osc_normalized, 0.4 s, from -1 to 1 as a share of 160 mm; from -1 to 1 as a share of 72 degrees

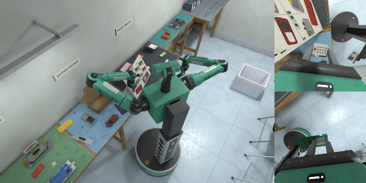R 415 -533 116, 0 1 -100, 12 -99 -1, 32. L 413 116 214, 1 0 -100, -100 -8 -1, 52. Base. Camera -610 567 1622, 55 -27 -79, -47 -88 -2

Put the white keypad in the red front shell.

[0.001, -0.002, -0.002, 0.000, 0.000, 0.000, 0.45, 0.001, -0.002, 0.000, 0.000, 0.000, 0.000, 0.10, -0.280, 0.612, 0.088]
